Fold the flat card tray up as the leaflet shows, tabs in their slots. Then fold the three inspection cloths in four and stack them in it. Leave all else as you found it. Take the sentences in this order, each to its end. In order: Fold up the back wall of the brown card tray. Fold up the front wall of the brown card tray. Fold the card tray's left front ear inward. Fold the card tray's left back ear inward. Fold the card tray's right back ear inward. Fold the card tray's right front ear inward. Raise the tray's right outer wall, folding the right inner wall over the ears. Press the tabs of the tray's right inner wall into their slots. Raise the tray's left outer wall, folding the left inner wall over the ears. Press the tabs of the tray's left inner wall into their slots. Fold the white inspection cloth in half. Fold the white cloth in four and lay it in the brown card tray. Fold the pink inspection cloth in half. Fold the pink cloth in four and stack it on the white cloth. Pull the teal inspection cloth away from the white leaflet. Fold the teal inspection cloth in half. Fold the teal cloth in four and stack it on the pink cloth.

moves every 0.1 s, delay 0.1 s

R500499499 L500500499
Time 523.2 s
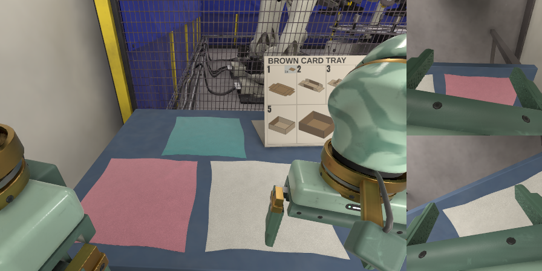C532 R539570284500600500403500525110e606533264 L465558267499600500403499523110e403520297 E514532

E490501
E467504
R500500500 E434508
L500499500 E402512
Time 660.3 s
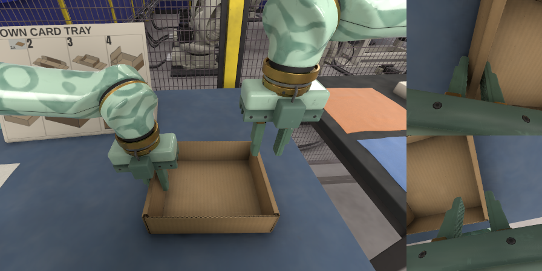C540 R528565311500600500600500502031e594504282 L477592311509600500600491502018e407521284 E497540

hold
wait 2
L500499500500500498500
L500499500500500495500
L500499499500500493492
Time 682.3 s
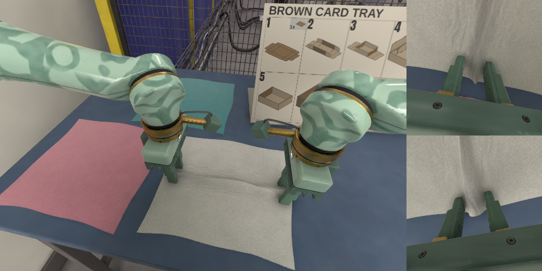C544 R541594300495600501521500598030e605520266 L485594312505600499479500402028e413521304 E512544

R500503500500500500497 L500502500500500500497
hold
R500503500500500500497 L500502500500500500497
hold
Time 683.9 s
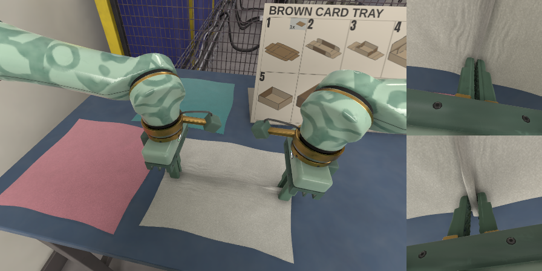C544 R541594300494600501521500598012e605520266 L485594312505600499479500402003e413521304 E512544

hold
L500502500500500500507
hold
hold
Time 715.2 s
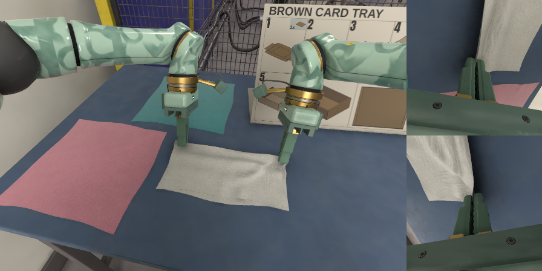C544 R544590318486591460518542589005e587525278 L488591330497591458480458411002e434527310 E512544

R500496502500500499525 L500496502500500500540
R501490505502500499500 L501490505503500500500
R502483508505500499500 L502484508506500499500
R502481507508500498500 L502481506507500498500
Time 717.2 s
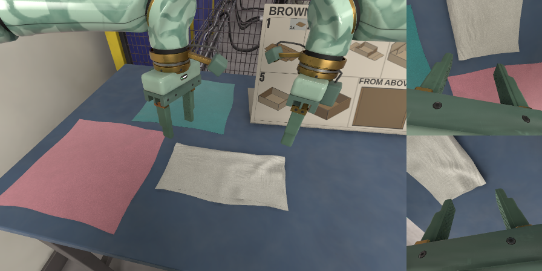C544 R545573321491598484556519581059e591511272 L487573326502599489443492418060e420515304 E512544

R497498498499515497500 L501499489505515499500
R496499498499515497500 L501500489504515500500
R495499498499514497500 L502499490504515500500
R496499498499514498500 L502499489504515499500
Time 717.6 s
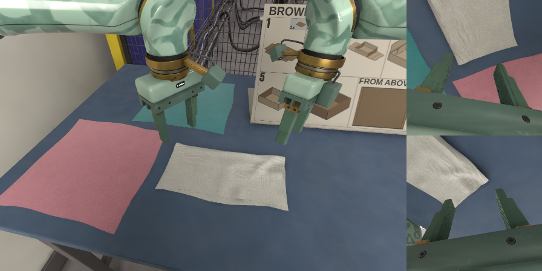C544 R543573320492598484573517566059e591510271 L487573322502600496426499433060e418513303 E512544

R496499499499515498500 L501499489504515499500
R496500499499515497500 L501500490505514500500
R496500498499515497500 L502500489505514500500
R496499498499514498500 L502499489504515500500
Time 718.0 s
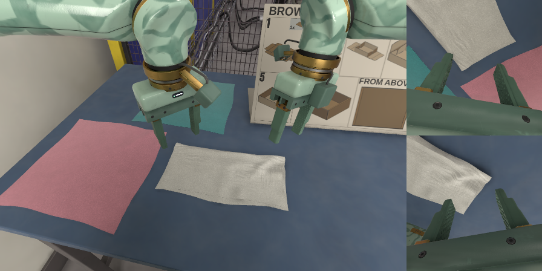C544 R542573320493598484587514547059e590510272 L488573317503600503413504451060e416512302 E512544

R495499498499514498500 L502499490504515500500
R495499498499515497500 L502499489504515499500
R495499499499515497500 L503499489504515499500
R491500500499513498500 L507500490504514501500
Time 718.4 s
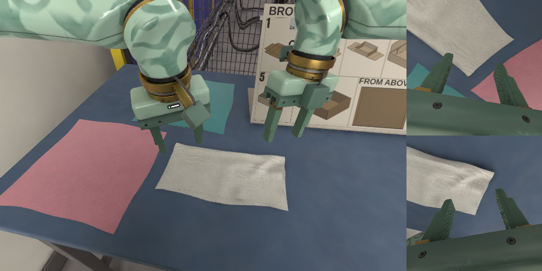C544 R540573319493599484596511526059e589509272 L489573313505600508404507473060e415511301 E512544

R487502502499512498500 L512502490504512502500
R485503503499512497500 L514503489503512502500
R485502503499512497500 L514502489503512502500
R485502502499512497500 L513502490503512502500
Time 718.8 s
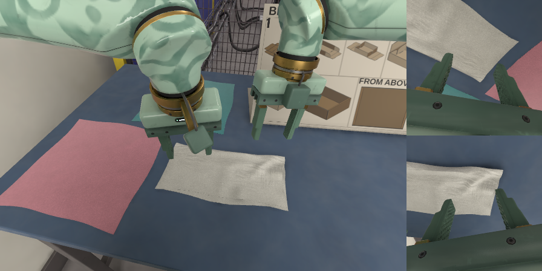C544 R534574321494598483600507507059e584510274 L494574309505599513400505493060e419510302 E512544

R485502502499512497500 L514502490503512503500
R485502503500512497500 L514503490503512503500
R484503503500511497500 L514503490502512502500
R481504503500508498500 L517504491501509501500
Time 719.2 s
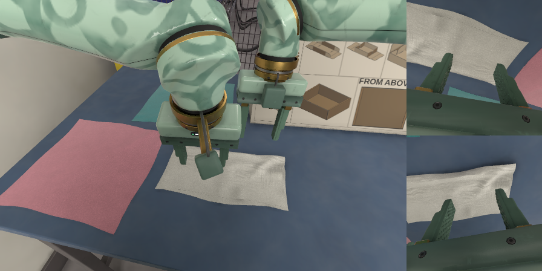C544 R527575322496598483599502488059e578511277 L500575305503599516401501512060e427508303 E512544

R479506504500505499500 L520507493501505500500
R479506504500504500500 L522508494501503500500
R480505504500503500500 L520507494500503501500
R487503502 L512504496
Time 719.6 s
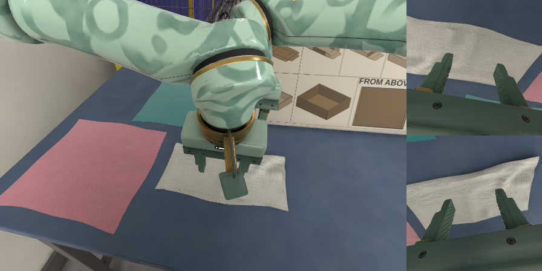C544 R518578324496598483598500480059e570513280 L509578302503598517402500520060e437509304 E512544

L504501498
hold
hold
hold
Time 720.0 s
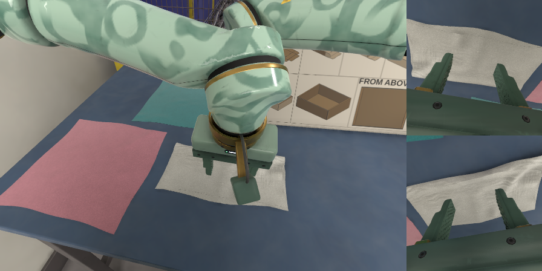C544 R516578324496598483598500480059e566514281 L511579301503598517402500521060e440509304 E512544

hold
R497510499 L497511500
R494521498 L495522500
R493526497 L495525501
R494524497 L495523501
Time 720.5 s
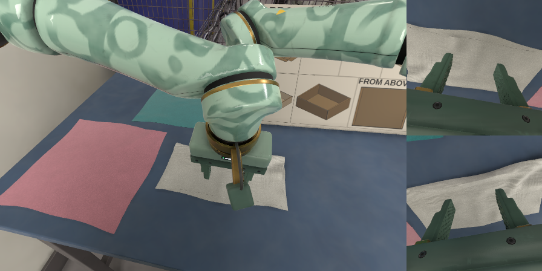C544 R515583324496598483598500480059e566517282 L510584301503599517402500521060e440512306 E512544

R497517498 L497517500
R499510499 L499511499
R500507499 L500507499
R500507499 L500507499
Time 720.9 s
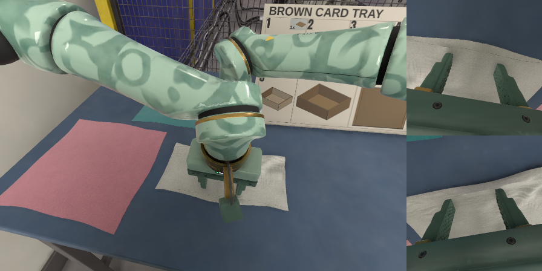C544 R513591323496598483598500480059e566521283 L509592302503599517402500521060e440516307 E512544

R500506500 L500506499
R500505500 L500504500
L500502500
hold
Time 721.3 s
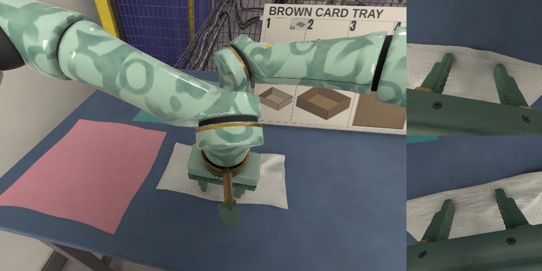C544 R513594323496598483598500480059e566523283 L509594302503598517402500521060e440518308 E512544

hold
R500501499500500500497 L500502500500500500497
R500502499
R500502500500500500497 L499502500500500500497
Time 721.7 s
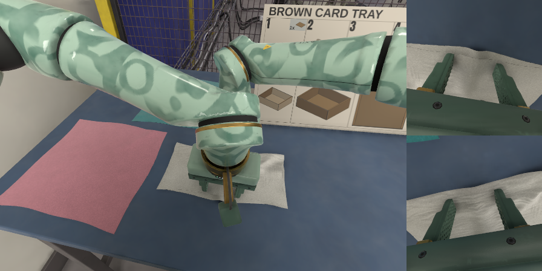C544 R513594324497599483598500480057e566523284 L509594302504598517402500521057e440518308 E512544

hold
R500502499500500500497 L499502500500500500497
hold
R500502500500500500497 L500502500500500500497
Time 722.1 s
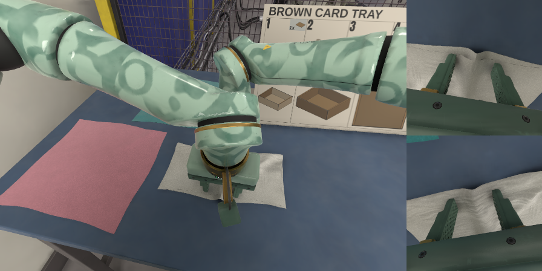C544 R513594324497599484598500480051e566523284 L509594302504598517402500521051e440518308 E512544

hold
R500502499499500500497 L500502500500500500497
hold
R500502499500500500497 L500502500500500500497
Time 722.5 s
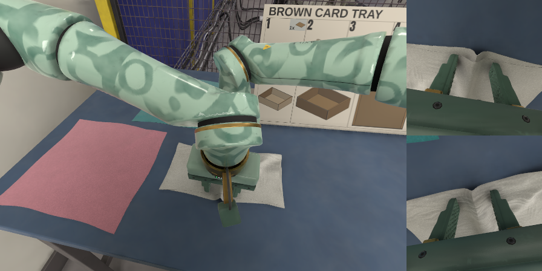C544 R513594324497599483598500480045e566523284 L509594302504598517402500521046e440518308 E512544

hold
R500502500500500500497 L500502500500500500497
hold
R500502499499500500497 L499502500500500500497
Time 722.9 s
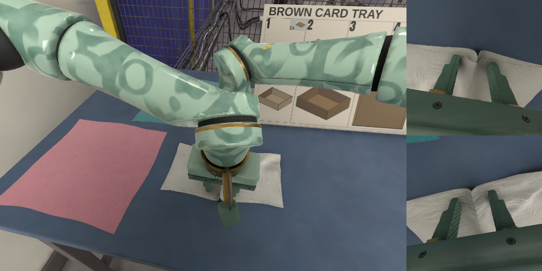C544 R513594324497599484598500480040e566523284 L509594302504598517402500521041e440518308 E512544

hold
R500502499500500500497 L500502500500500500497
hold
R500502500500500500497 L500502500500500500497
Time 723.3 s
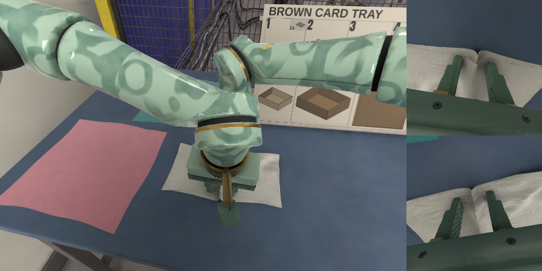C544 R513594324497599484598500479034e566523284 L509594302504598517402500521035e440518308 E512544

hold
R500502499499500500497 L500502500500500500497
hold
R500502499500500500497 L499502500500500500497
